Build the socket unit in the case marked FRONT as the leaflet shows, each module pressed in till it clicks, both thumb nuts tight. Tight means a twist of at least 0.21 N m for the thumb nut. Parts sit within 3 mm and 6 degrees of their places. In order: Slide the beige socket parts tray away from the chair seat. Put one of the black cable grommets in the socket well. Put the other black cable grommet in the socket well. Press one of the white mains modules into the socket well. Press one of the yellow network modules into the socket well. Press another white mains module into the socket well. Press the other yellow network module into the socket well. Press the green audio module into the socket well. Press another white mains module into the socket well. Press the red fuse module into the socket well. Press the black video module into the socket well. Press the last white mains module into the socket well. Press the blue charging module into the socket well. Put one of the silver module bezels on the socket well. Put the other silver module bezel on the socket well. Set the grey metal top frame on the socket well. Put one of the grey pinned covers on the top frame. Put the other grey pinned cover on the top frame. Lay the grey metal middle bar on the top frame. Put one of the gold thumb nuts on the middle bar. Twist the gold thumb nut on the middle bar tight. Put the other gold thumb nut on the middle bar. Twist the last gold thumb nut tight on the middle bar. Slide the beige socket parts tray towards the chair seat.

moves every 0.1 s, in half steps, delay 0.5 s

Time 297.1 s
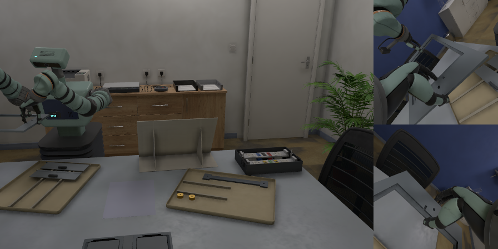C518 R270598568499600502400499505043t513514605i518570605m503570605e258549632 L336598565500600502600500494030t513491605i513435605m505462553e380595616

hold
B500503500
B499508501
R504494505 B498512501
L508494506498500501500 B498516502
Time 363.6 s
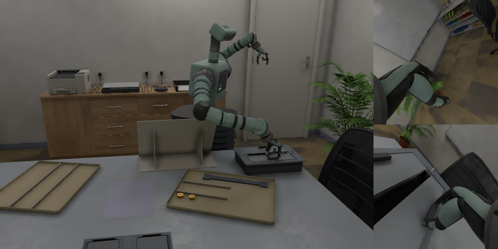C518 R611663615499600500599501516026t514511604i512562605m505538552e519601613 L641569826501600499408501539034t512493605i512428605m505463562e569565872

hold
L499494498
hold
hold
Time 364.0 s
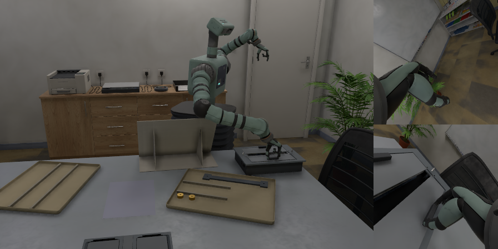C518 R611663615499600500599501516026t513511604i512562605m505538552e519598616 L641563826500600499408501539034t512493605i512428605m505463562e569557873

L498496501
R504492502500504497500
R507486505502508496500
R505482509
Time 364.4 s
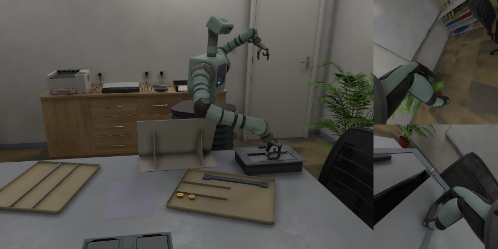C518 R611663615499600500599501516026t513511604i512562605m505538552e520598616 L641562826500600500408500539034t512493605i512428605m505463562e569555873

R502480509
R504484507
R505488506
R504494505
R504500502
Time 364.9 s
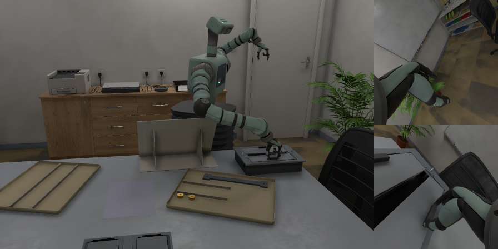C518 R611662615500600500599500513026t512510604i512561605m505538552e519598616 L641562826500600500408500539034t512493605i512428605m505463562e569555873

hold
hold
hold
R495492504500500497500
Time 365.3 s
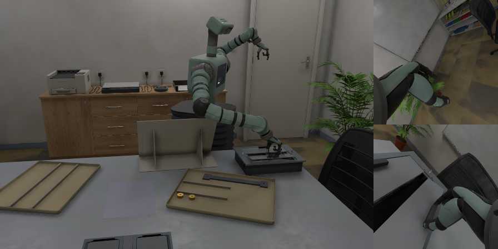C518 R611660616500600500599500513027t511510604i512561605m505538552e519597616 L641562826500600500408500539034t512493605i512428605m505463562e569555873

R488492502
R490490501500500494500
R494488502501500492500t505526494i503480495
R495488504501500492500
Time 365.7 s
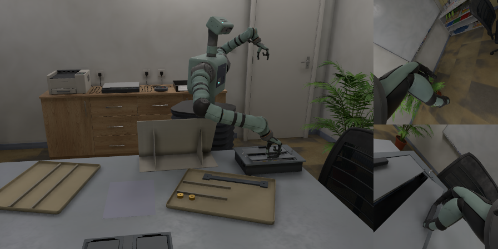C518 R611661616500600500599500513027t511510604i512561605m505538552e519597616 L641562826500600500408500539034t512493605i512428605m505463562e569555873

R497490503
R501492502
R507494502t501524495i504478494
R507496502
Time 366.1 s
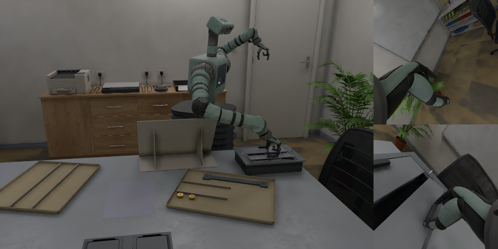C518 R610660616502600500599498513026t512512605i512562605m505538552e517596616 L641562826500600500408500539034t512493605i512428605m505463562e569555873

R506498500
R503500500500500503500
R502502499500500506500
R502502499500500506500
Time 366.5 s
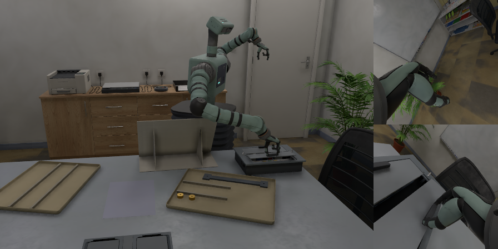C518 R610658617506600500599494513025t515513604i511563605m505538552e515596616 L641562826500600500408500539034t512493605i512428605m505463562e569555873

R500502500500500506500
R499500498
Rt500524495
hold
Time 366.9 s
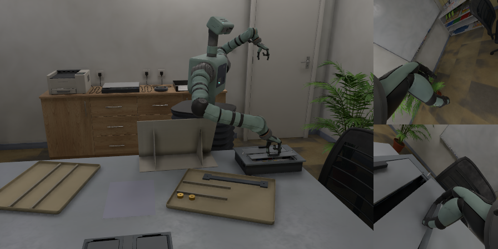C518 R612659617504600500599496513025t515513605i513563606m505538552e517597616 L641562826500600500408500539034t512493605i512428605m505463562e569555873

hold
R494496500500498500500
R492498497500496500500
R495498494500496500500
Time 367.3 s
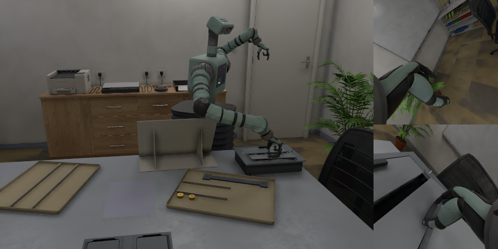C518 R612660616501600500599499513025t515512605i513563606m505538552e519597616 L641562826500600500408500539034t512493605i512428605m505463562e569555873

R498498494
R498496494
R498496494
R499496496t499523494
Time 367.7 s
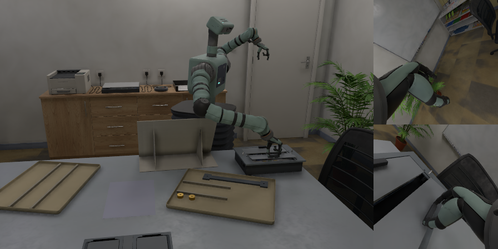C518 R612660616501600500599499514025t514512605i513563606m505538552e519597616 L641562826500600500408500539034t512493605i512428605m505463562e569555873

R500496497
R504494499
hold
R501496504
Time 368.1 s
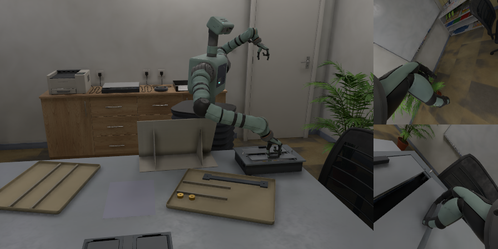C518 R611661615500600500599499516025t515513605i513564606m505538552e519597616 L641562826500600500408500539034t512493605i512428605m505463562e569555873

R498498507
hold
R497496505
R496500501
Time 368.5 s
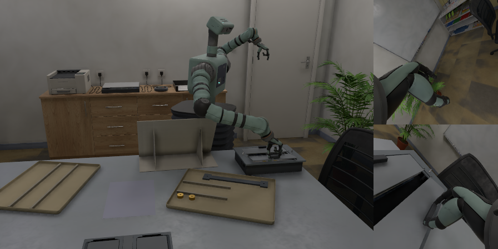C518 R612661614501600500599499515025t513513605i513564606m505538552e520597616 L641562826500600500408500539034t512493605i512428605m505463562e569555873

R495506497
R496508495
R499506498
hold
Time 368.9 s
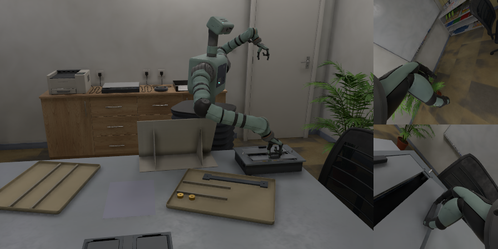C518 R612661615500600500599500515025t512513604i513564606m505538552e520597616 L641562826500600500408500539034t512493605i512428605m505463562e569555873

R497498500
hold
hold
Rt501517497i502482496
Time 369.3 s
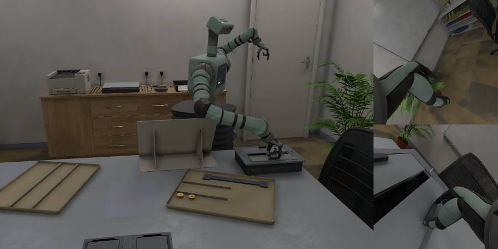C518 R612663615500600500599500515025t513513604i513564606m505538552e520598617 L641562826500600500408500539034t512493605i512428605m505463562e569555873

Rt500506499i500494499
Rt500499500i500501500
Rt500499500i500501500
Rt500498500i501502500
Rt500498500i500502500
Rt500495500i500505500m500500502
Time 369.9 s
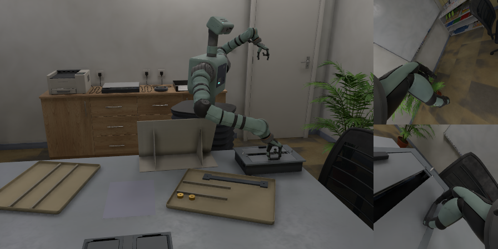C518 R612663614500600500599499515025t513513604i513564606m505538552e520599617 L641562826500600500408500539034t512493605i512428605m505463562e569555873

R497492500i500505500m500499505
R493470498m500499507
R484452493500496500500t499499500i500501500m500499506
R458460481498478501500m500500505
R434478469500458500500
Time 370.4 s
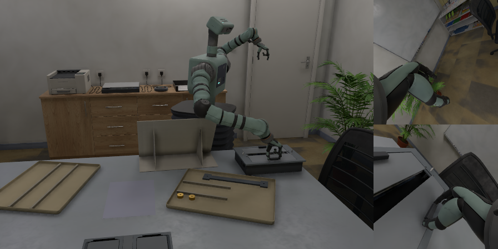C518 R612663614501600500599499515029t513511604i513567606m505538552e520599617 L641562826500600500408500539034t512493605i512428605m505463562e569555873

R418490459500446500500t500501500m500500502
R409496454501442502500
R404496453501442502500m500500501
R406496454502442499500
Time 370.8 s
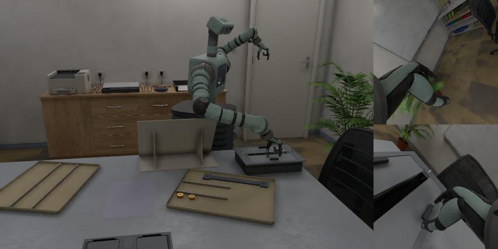C518 R610658614501600500599499517035t513507604i513571606m505536559e518595615 L641562826500600500408500539034t512493605i512428605m505463562e569555873

R406498454503442500500
R406498454501442502500
R410498456500442503500
R418500459500444503500
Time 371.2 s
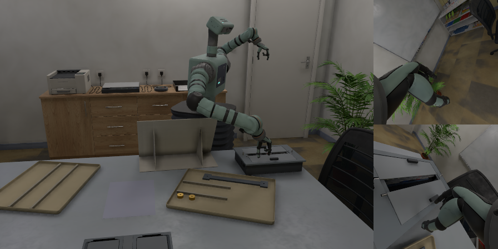C518 R594655606500600499586500551034t513507604i513571606m505536562e510588614 L641562826500600500408500539034t512493605i512428605m505463562e569555873

R436510471501460502500
R458516481500478500500
R477512491498490501500
hold
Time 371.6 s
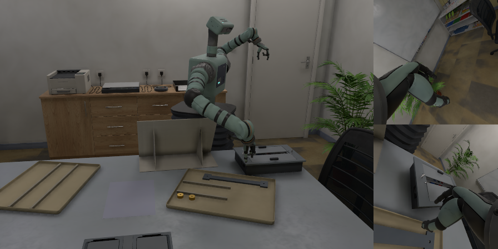C518 R573655596501600500556499583034t513507604i513571606m505536562e508584613 L641562826500600500408500539034t512493605i512428605m505463562e569555873

hold
hold
Ri500501500
Rt500496500i500505500
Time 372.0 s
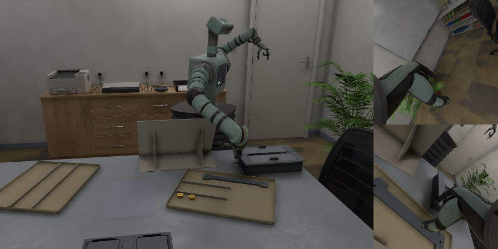C518 R559657589501600501529499596034t513507604i513571606m505536562e510583613 L641562826500600500408500539034t512493605i512428605m505463562e569555873

Rt500489501i500512500
Rt500484499i500515498
Rt500486498i500513498
hold
hold
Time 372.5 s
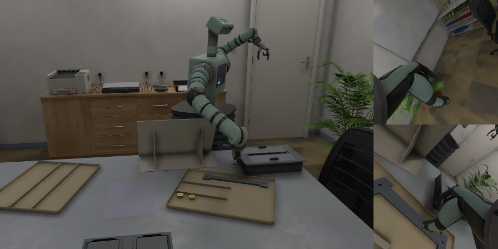C518 R558658589500600500528499596034t513507604i513571606m505536562e511583613 L641562826500600500408500539034t512493605i512428605m505463562e569555873

hold
hold
hold
hold
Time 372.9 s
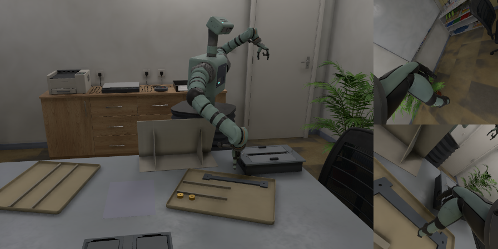C518 R558658589500600500528500596057t512492604i513588604m505536562e511583613 L641562826500600500408500539034t512493605i512428605m505463562e569555873

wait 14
Rt500508500i500495501
Rt500512496i500490499
Rt500516490i500489496
Rt500514488i500488489
Rt500512490i500489488
Ri500490491
Rt500503498i500497496
Rt501503500i501497499
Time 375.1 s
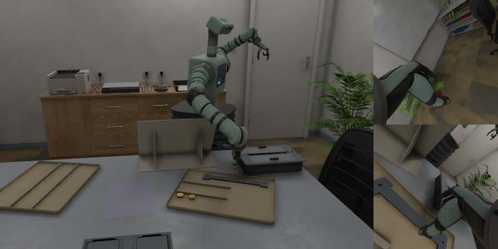C518 R558658589500600500528500596048t513499602i513581604m505536562e511583613 L641562826500600500408500539034t512493605i512428605m505463562e569555873

Rt500501500
Rt501505499i501494498m500500499
Rt500501500i500499500m500500501
Rt500504499i500495499m500500499
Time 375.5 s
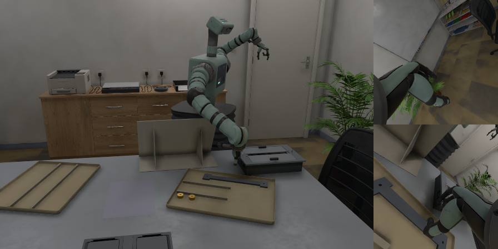C518 R558658589500600500528500596027t513513591i513567592m505536562e511583613 L641562826500600500408500539034t512493605i512428605m505463562e569555873

Rt500498500i500500501m500500501
Rt500501500i500497500m500500499
Rt500498500i500502500m500500501
Ri500501500
Rt500499500
R512490505
R537476513
R557466520
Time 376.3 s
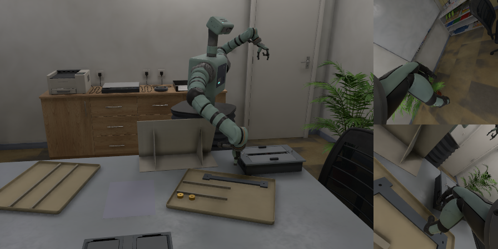C518 R558658589500600500528500596021t513516590i514563591m505536562e511583613 L641562826500600500408500539034t512493605i512428605m505463562e569555873

R565464524
R552470518
R525482510
hold
hold
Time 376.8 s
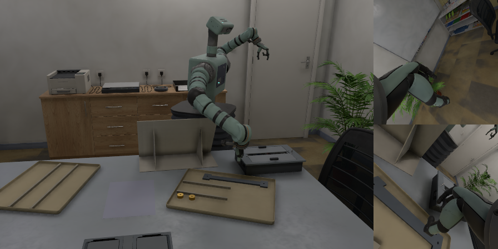C518 R564655590500600500528500596022t513515590i514563591m505536563e512583612 L641562826500600500408500539034t512493605i512428605m505463562e569555873

hold
R511508528
R525518557
R530520569
